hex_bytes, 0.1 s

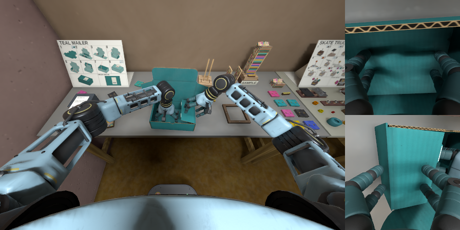R 107 499 386, -46 89 3, -88 -47 3, 59, tips 18 -38 131, 19 38 131, -19 39 131, -19 -38 131. L -32 572 384, 0 100 0, -99 0 14, 100, tips 18 58 131, 19 -58 131, -19 -59 131, -19 58 131. Base. Head 0 54. Camera 1407, 0 81 58, 100 0 0

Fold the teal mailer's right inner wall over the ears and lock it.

80A7C787B8D08067FD77F800800800800800800800800800800800800800800800800800800150800800800800800800800811808800800800800800800800800
